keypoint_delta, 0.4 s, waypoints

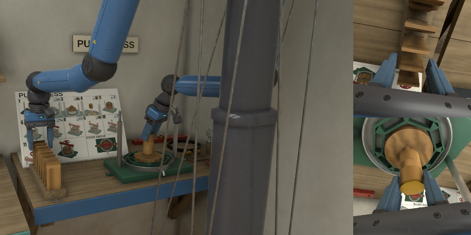R -88 394 1354, -35 91 20, -50 0 -87, 41. L -460 417 1249, 0 100 0, -87 0 -50, 54. Base. Camera 1270, 1 23 97, 100 -5 0

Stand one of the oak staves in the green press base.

R500500500495501491505501509 L500501500543499526456499476 B500500500
